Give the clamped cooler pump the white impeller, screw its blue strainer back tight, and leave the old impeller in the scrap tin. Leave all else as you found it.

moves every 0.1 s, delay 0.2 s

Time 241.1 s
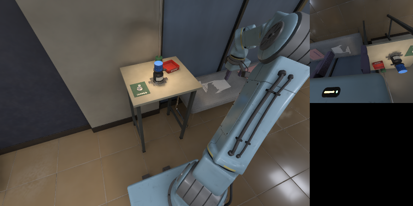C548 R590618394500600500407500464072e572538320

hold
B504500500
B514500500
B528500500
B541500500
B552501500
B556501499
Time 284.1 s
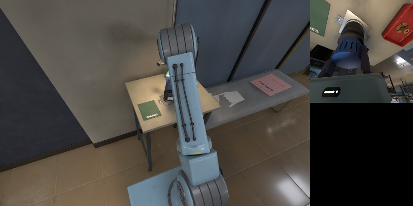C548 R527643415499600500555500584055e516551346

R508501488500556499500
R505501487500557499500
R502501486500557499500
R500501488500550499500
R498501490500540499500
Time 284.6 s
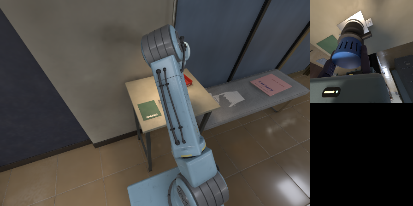C548 R530643409500600500600500493055e504553343

R498501494500525499500
R499501497500511499500
hold
hold
R501501500500500499516
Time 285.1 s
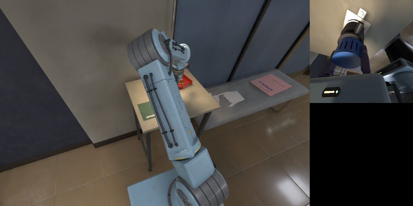C548 R529643406500600500588500453055e498554341

hold
hold
R499500500500499500500
R500500500e504497500
R502499499500498500500
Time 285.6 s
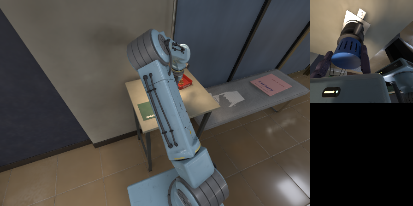C548 R529643406500600500588500453072e498554341

R505499500500494500500
R505499503500483500500
R505500508500471500500
R503500512500458500500
R501500516499450500500
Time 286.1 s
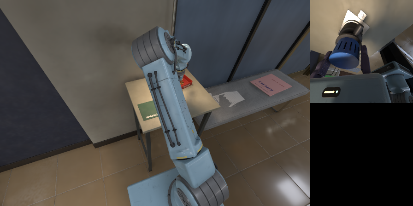C548 R532643407500600500597500477072e503553342

R497500516499447500500
R494500516500446500500
R491500513500446500500
R489500512500445500500
R486500509500446500500
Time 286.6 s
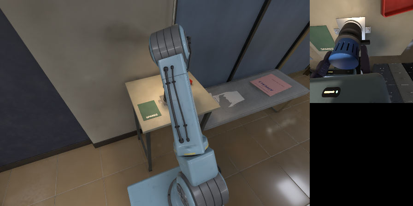C548 R529643415500600500573500569072e514552346

R485500507500445500500
R484500503500445500500
R484500500500445500500
R484500495500446500500
R485500493499446500500
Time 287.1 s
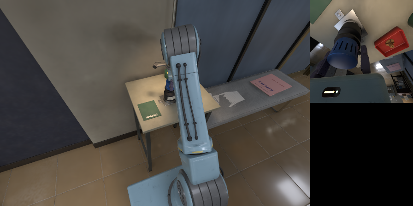C548 R521643418500600501479499598072e520552347

R487499490499447500500
R489500488500446500500e516493495
R492500485500446500500
R495500485500446500500
R498500484500446500500
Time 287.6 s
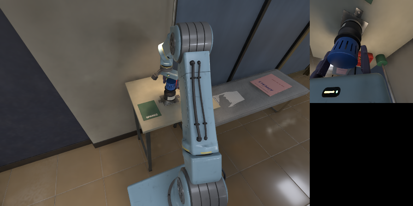C548 R515643412500600500405500532072e527548345

R502500483500446500500
R505500484500446500500
R508500486500445500500
R511500488500445500500
R513500490500446500500
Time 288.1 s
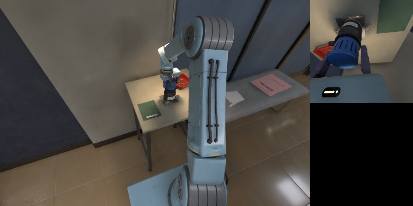C548 R516643404500600500423500436072e538544341

R515500493500446500500
R516500496500446500500
R516500499500447500500
R516500502500448500500
R515500506500448500500e530511504
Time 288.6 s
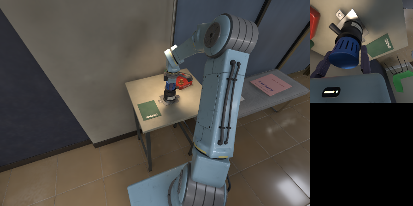C548 R524643401500600500515500401072e550544339

R513500508500448500500e540519507
R511500510500452500500e535521508
R509500511500458500494e522516507
R502500509500469500500e509510506
R498500507500480500500
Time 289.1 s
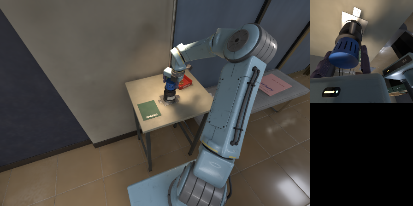C548 R531643405500600500587500451070e566552342

R497501503500491500500
R498500501500497500500
hold
hold
R500500500500500500460
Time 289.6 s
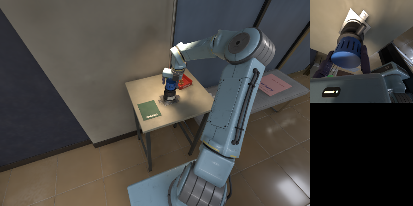C548 R530643407500600500595500469066e567554344

R500500500500500500460
R500500500500500500460
R500500500500501500460
R501500500500501500490
R499500498500511500490
